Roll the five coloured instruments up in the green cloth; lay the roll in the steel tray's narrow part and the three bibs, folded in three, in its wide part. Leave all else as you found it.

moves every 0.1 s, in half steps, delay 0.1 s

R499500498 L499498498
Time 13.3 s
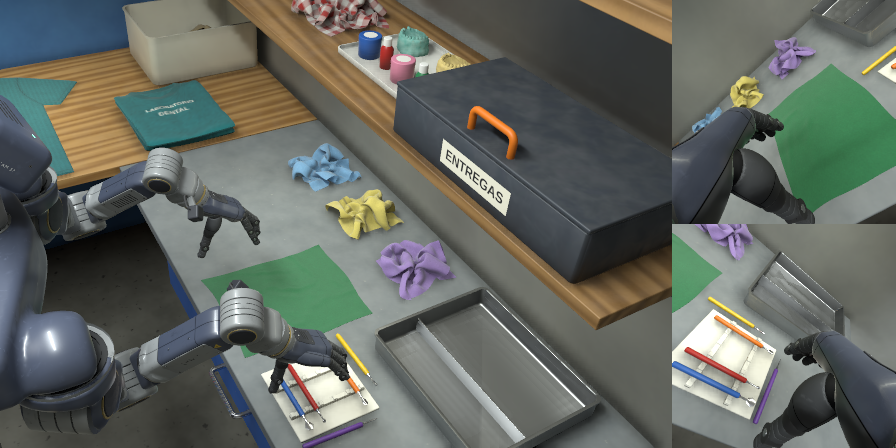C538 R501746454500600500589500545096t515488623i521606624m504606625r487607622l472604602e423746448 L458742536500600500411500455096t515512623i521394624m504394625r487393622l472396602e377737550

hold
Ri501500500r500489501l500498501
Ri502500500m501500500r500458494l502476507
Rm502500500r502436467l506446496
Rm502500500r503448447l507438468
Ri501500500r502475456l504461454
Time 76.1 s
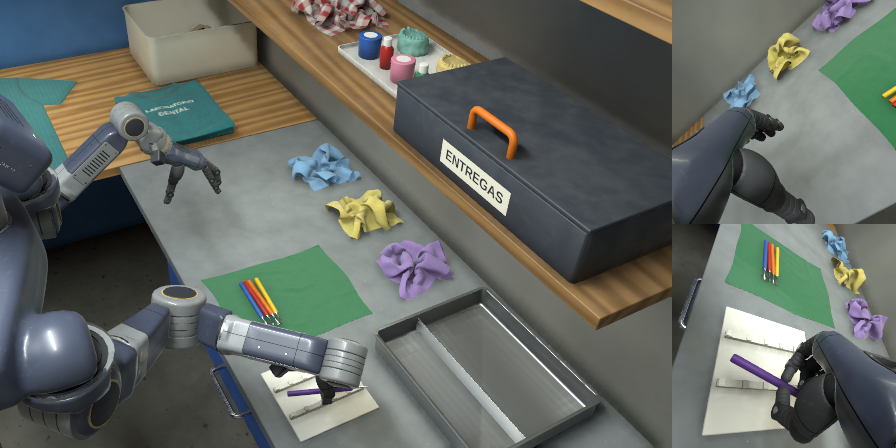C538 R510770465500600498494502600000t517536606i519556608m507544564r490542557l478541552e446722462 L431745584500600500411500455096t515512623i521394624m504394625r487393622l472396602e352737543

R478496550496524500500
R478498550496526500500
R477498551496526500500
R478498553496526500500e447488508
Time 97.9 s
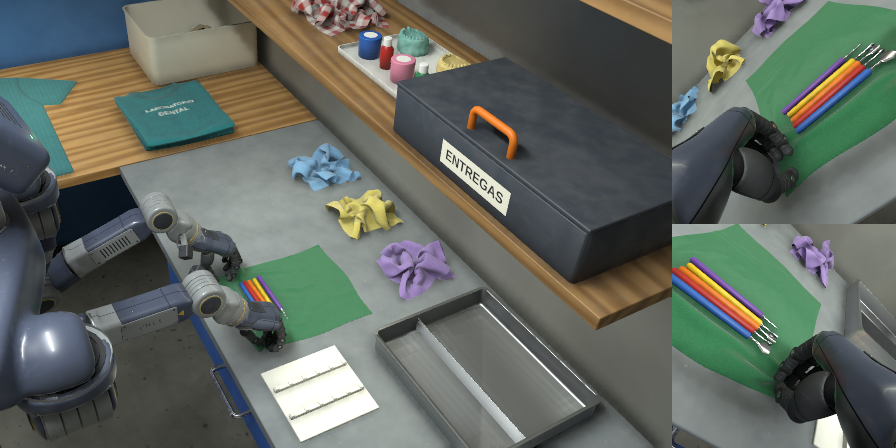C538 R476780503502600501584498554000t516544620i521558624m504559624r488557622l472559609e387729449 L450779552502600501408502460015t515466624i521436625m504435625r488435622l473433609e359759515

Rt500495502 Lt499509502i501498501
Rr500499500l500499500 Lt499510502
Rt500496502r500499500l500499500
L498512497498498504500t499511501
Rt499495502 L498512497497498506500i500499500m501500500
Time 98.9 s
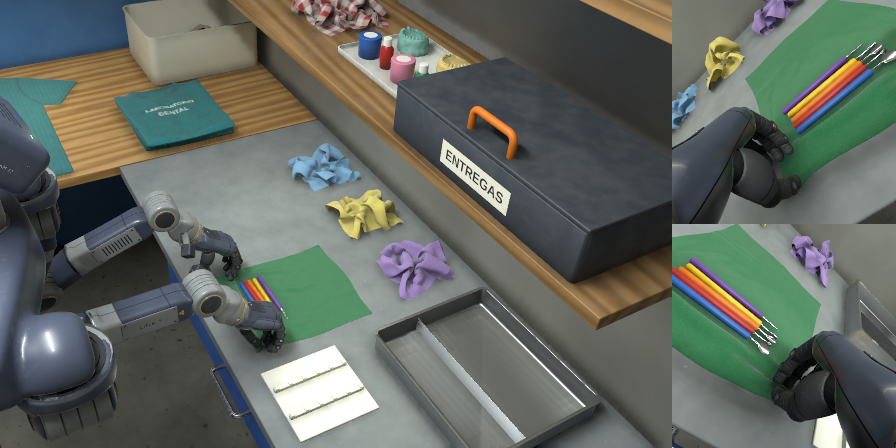C538 R476779503502600501584498554003t516540623i521557625m504559625r488554622l472556609e387729449 L450779552500600500409500459024t514475625i521435625m505436625r487435622l473433609e360759517

Lt500502501m499499500
hold
Lt501501501i500500501
Rt500499500i500498500m500499500 Lt501495500i500505500m500505500r500505500l500505500
R498512497499500503500t501509496i500493498m500496499 Lt501493500i500506500
R498514497498500504500t502520491i499488495m500493497 Lt501491499i500507499m500505500r500505500l500505500
Rt503524488i499486494m501492497r500499500l500499500 Lt500491499i500503499m500505500r500505500l500505500
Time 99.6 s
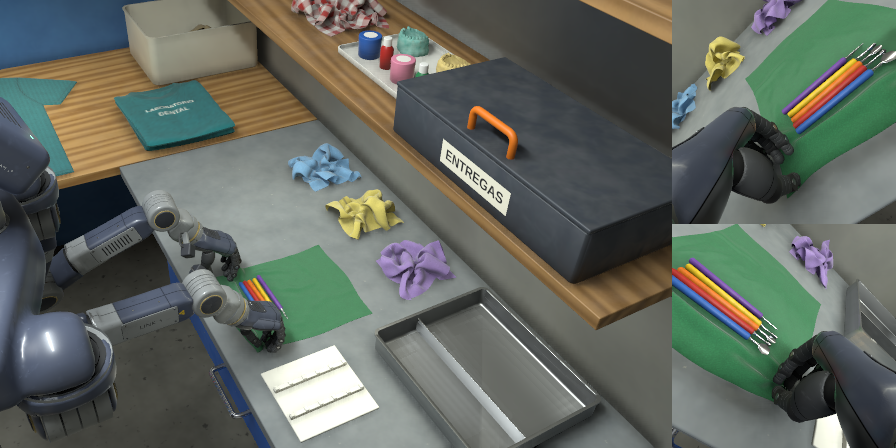C538 R477780504502600501584498554000t516542622i521555624m504558624r488554622l472556609e387729449 L450779552500600500409500459018t515471625i521436626m504440625r487440622l472437609e360759517

R497512495 L498508497t500493499m500505500r500505500l500505500
R497510495t504521490 Lt500495500m500505500r500505500l500505500
R497508495i500486495 L496506498501502502500t500495500m500505500r500506500l500505500
Ri500485494m500495498r500499500 Lt500496500m500505500r500506500l500505500
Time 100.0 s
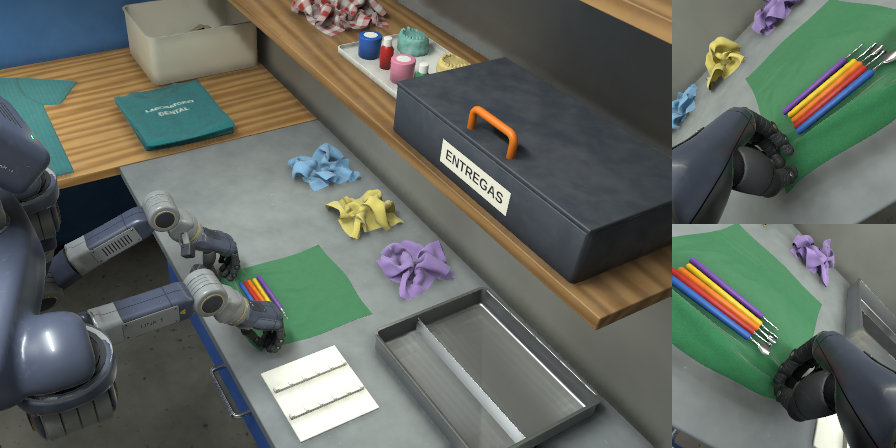C538 R477780504501600500584499554000t515544621i520556624m505555623r488553622l472555609e388729449 L450779552500600500409500460007t515463625i521436626m504445625r487445622l472443609e360759517

R497510495t504521489l501499500 L498508497t500494500i500502500m500506500r500506500l500505500
Lt500493500m500506500r500505500l500505500
Rm500495498r500499500 Lt500492499m500501499l500504500
Rl500499500 L499508498i500502500m500502499r500499500l501502500
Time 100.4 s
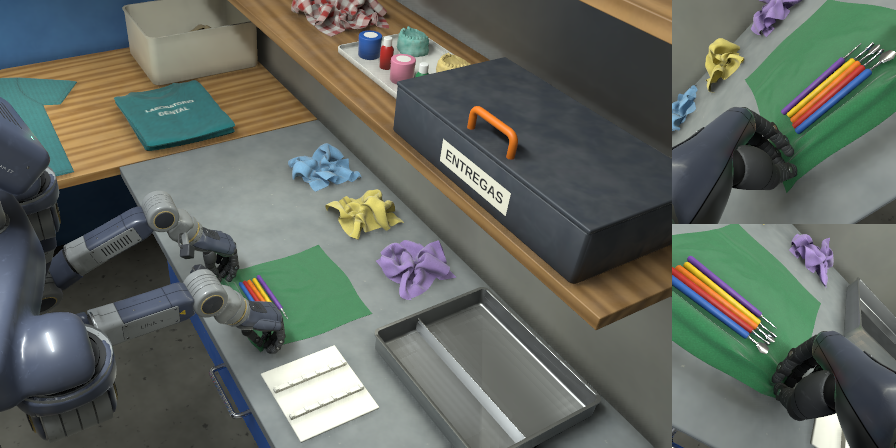C538 R477779503501600500584499554000t516545621i523556625m504554623r488552622l473554609e388729449 L450779551500600500408500460001t515460626i521438626m504449626r487452622l472449609e360759516

Lt501487495i499507498m501505498l501499500
Rt503521490i497484494 L500506500t503477489i499514495m501509496
Lt504469483i499518493m501511495
hold
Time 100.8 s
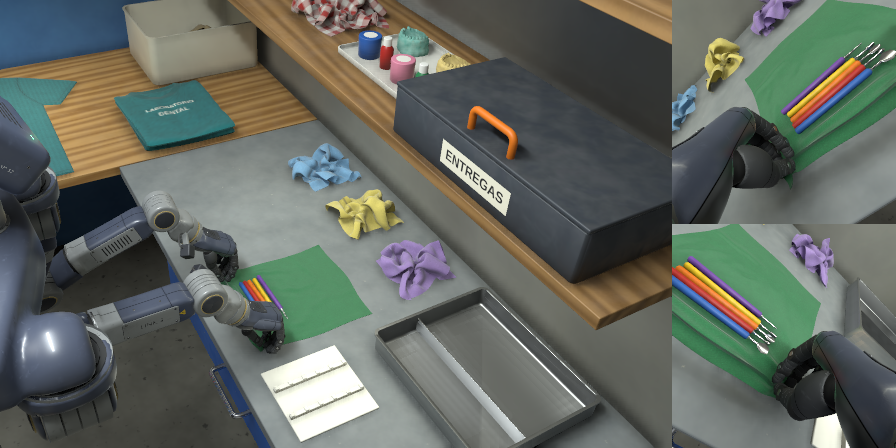C538 R477779503501600500584499554000t515545621i522555625m504554623r488551622l472553609e388729449 L450779552500600500408500460000t516454624i521441625m504450625r487451622l473449609e360759516

Rt504522489m500495498r500499500 Lt503472485
Ri499483493l500499500
R498510497
R498508497498500504500m501495498 L499502498497500502500
R499504498497500506500 L502498499498498504500
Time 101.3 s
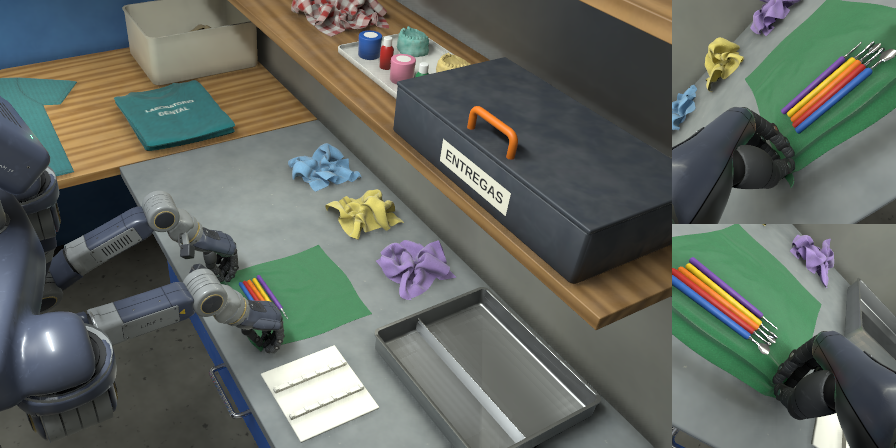C538 R477779503501600500584499554000t515545622i521556625m504553624r488550622l472552609e388729450 L450779552500600500408500460000t516454624i521441625m502452625r487451622l473449609e360759517

R500496500495500508500 L504490500498498504500
R502486499m500494498 L505482501498500504500r500501500
R504480500498498504500 L505478501
R507480500r500499500 L504480500
